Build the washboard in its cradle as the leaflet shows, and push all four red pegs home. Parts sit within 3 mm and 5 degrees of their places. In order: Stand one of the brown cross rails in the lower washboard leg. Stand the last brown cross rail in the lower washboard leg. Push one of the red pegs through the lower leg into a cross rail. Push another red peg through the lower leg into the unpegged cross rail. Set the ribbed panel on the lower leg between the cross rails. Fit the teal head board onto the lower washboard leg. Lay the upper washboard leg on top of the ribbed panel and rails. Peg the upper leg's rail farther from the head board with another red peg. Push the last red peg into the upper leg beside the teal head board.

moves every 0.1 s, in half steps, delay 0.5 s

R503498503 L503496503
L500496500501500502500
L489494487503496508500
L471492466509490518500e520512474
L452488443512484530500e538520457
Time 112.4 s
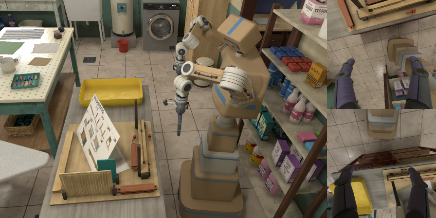C537 R533713597500600500492500400126t500426646i500574647e563634644 L528712502500600500507500600126t500575646i500426647e576630477

L436486414516478539500e550534444
L429490387518472547500e559554433
L428502368519466553500e564574429
L431520359515462554500e558594431
L436542359512460551500e546612439
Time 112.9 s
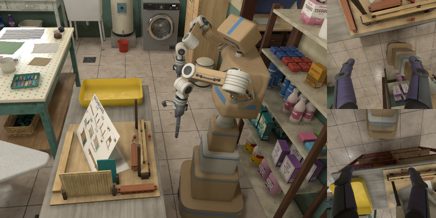C537 R533713598500600500492500400126t500426646i500574647e563634644 L522711495488599505501495600126t500575646i500426647e581632472

L440568373510460545500e530628451
L446590400507464538500e510630469
L444604431502466531500e490630484
L443602465499472522500e474620499
L449594493497478516500e465600510
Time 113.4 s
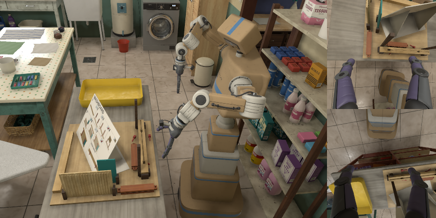C537 R533713597500600500492500400126t500426646i500574647e563634644 L502714460445583509478475594126t500575646i500426647e597653454

L450572515496486512500e457576517
L460560520494490506500e462562520
L472534518496494506500e474542516
L486516514497496503500e482522510
hold
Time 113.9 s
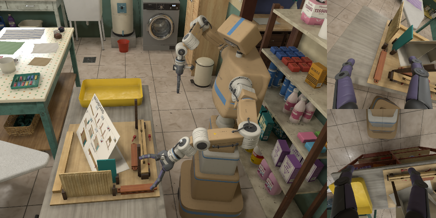C537 R533712597500600500492500400126t500426646i500574647e563634645 L487739444426567495461464585126t500575646i500426647e594683451

hold
hold
hold
hold
L505494502
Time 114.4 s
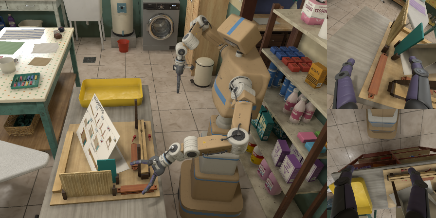C537 R533713597500600500492500400126t500426646i500574647e563633644 L480749447425565489458465584126t500575646i500426647e588692454

L506492504
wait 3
L501502521496502489500t500489500i500511500
L498512537492506477500t500488500i500512500
L507538538481520481500t500489500i500511500
L519564529471532491500t500493499i500510499
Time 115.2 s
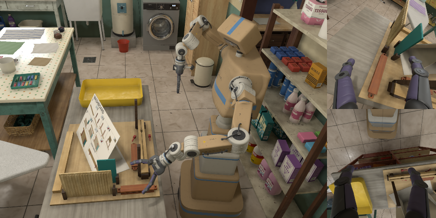C537 R533713597500600500492500400126t500426646i500574647e563634644 L480749447425565489458466584126t500575646i500426647e589691454

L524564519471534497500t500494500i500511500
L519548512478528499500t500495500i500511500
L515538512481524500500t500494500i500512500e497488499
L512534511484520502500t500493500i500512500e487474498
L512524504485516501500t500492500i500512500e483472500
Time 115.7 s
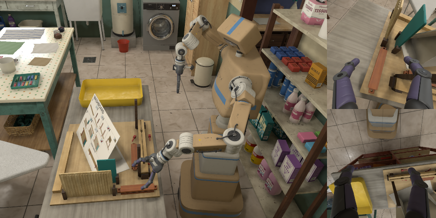C537 R532713598500600500492500400126t500426646i500574647e563634644 L481757453431572489466482592103t500560646i500441647e585695456

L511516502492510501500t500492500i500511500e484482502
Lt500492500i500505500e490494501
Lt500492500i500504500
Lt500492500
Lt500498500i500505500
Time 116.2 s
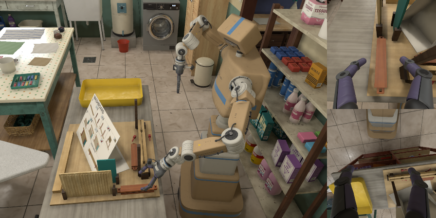C537 R533713598500600500492500400126t500426646i500574647e563634644 L484769456430571492487498599075t500550646i500459647e584692456

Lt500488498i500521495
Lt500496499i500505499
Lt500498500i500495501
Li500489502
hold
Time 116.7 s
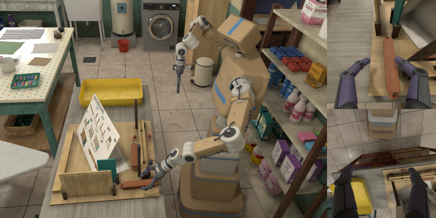C537 R533713597500600500492500400126t500426646i500574647e563634644 L485770456429570492489499599056t500539646i500466647e583691455

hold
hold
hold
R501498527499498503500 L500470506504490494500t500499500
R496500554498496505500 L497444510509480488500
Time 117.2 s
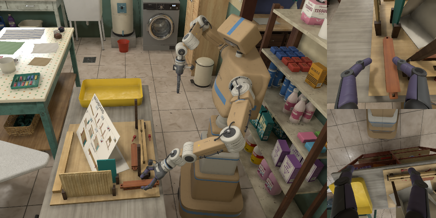C537 R533713597500600500492500400126t500426646i500574647e563634644 L485770456429570492488499599051t500535646i500467646e583691455

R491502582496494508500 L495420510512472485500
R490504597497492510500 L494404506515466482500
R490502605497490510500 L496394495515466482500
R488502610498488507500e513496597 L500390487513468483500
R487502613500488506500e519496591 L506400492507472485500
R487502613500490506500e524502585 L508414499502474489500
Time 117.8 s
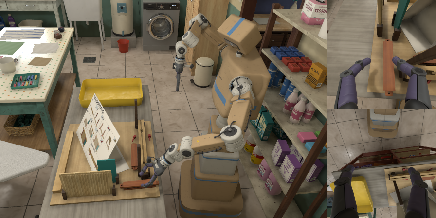C537 R531713607497600499495498400126t500426646i500574647e562633656 L484761457435575488476495597051t500534646i500466646e582687455

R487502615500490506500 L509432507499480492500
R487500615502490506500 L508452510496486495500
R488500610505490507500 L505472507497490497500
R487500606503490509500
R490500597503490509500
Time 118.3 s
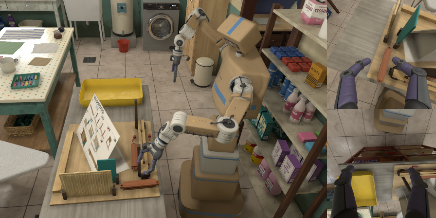C537 R526714636490599495505496400126t500426646i500574647e565632683 L484736455449584480451490586051t500534646i500466646e572679459

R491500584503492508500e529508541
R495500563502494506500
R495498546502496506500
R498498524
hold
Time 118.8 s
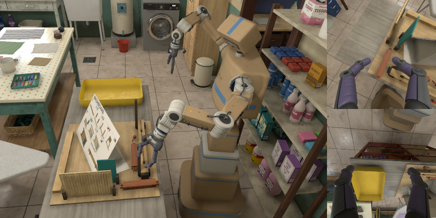C537 R521715664483599495515498401126t500426646i500574647e574636702 L485730456453585476444493583051t500534646i500466646e569677461

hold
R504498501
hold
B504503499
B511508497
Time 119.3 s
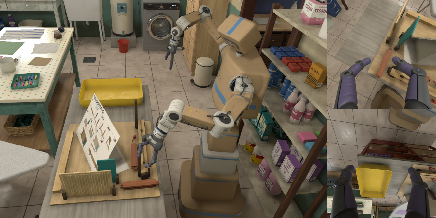C537 R520715674480598496519499402126t500426646i500574647e578637708 L485730456453585475444493583051t500534646i500466646e568677461

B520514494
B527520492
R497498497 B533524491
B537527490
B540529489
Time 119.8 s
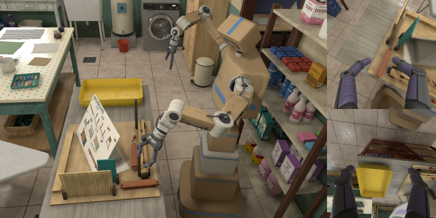C537 R519715674480598496518499402126t500426646i500574647e576637706 L483729456452584476444493583051t500534646i500466646e566677460

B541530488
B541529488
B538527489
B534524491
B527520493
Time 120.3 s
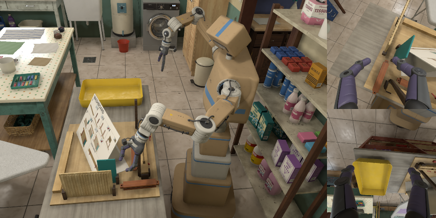C537 R502715665480598497515500401126t500426646i500574647e562637696 L459730449452585477447493585051t500534646i500466646e542677451

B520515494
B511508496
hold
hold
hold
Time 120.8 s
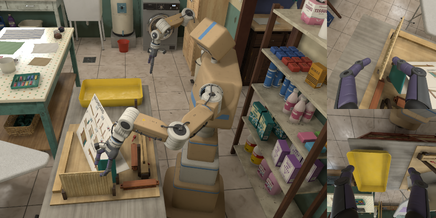C537 R485715657480598497511500401126t500426646i500574647e546637687 L433730443451585479450493587051t500534646i500466646e518676442

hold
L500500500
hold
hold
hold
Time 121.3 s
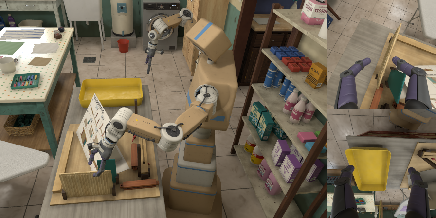C537 R483715657480598497510500401126t500426646i500574647e544637686 L430729442451585479451493587051t500534646i500466646e514676441

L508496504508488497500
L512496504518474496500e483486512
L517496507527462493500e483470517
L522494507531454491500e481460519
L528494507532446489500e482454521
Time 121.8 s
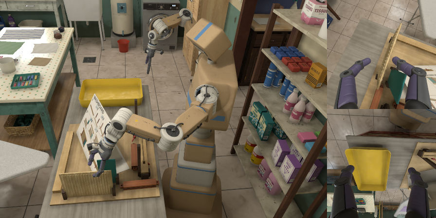C537 R483715657480598498510500401126t500426646i500574647e543637685 L430730442451585479451493587051t500534646i500466646e514677441

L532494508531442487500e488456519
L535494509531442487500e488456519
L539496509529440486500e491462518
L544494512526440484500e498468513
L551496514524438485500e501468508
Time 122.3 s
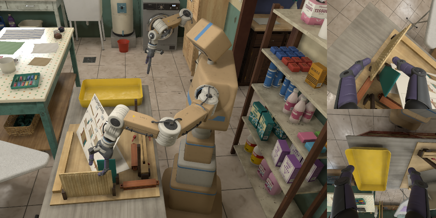C537 R483715657480598498510500401126t500426646i500574647e544638685 L434730443463592485423479560051t500534646i500466646e511669444

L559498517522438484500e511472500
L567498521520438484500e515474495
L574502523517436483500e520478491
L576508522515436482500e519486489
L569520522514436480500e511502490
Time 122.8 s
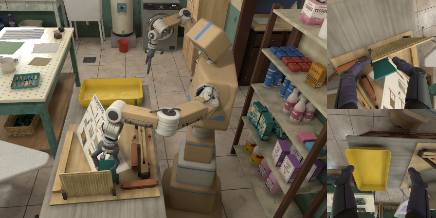C537 R482715657480598498510500401126t500426646i500574647e543637685 L445730446481598494402481504051t500534646i500466646e511659446

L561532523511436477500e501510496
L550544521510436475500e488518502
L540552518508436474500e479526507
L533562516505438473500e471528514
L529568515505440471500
